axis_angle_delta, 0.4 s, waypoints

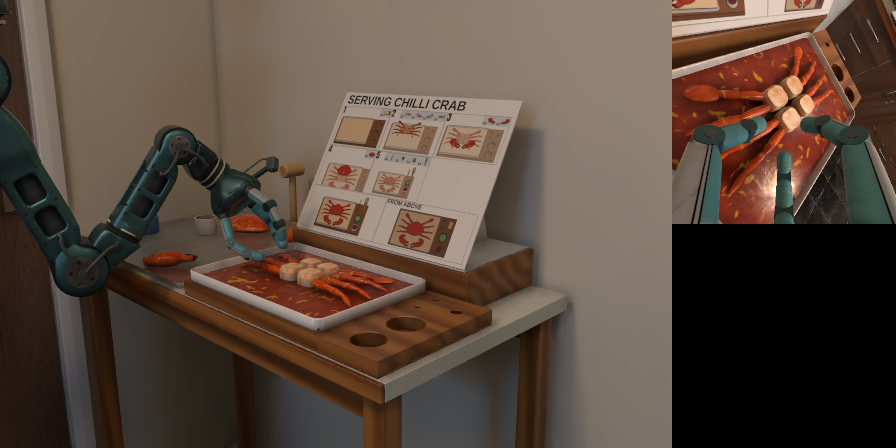R 450 -256 93, 12 -71 -70, -92 -35 20, 47, tips 0 -33 153, 27 15 152, -28 16 152. Base. Camera -384 -1147 434, 72 64 -25, 66 -75 -2

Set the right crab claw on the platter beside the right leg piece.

position: 0.0 0.0 0.8; rotation: -0.04 0.80 0.60 0.7; gripper: 4.7; thumb: 0.0 0.0 0.0; index: 0.1 0.1 0.0; middle: 0.0 0.0 0.0
base: 0.0 0.0 0.0
